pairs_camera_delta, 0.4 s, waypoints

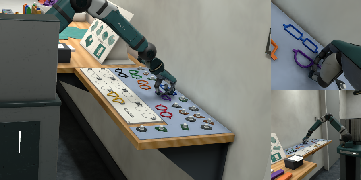R 125 29 1943, -11 93 35, 94 -2 35, 0, tips 18 35 106, 19 52 107, 6 44 64. Base. Camera 653, 11 -94 -33

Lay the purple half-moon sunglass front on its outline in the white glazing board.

position x=-12 y=-28 z=-15 thumb thumb_x=+2 thumb_y=+17 thumb_z=-11 index index_x=+3 index_y=-15 index_z=-11 middle middle_x=+0 middle_y=+1 middle_z=-1 | base forward=+0 left=+0 turn_left=+0.0
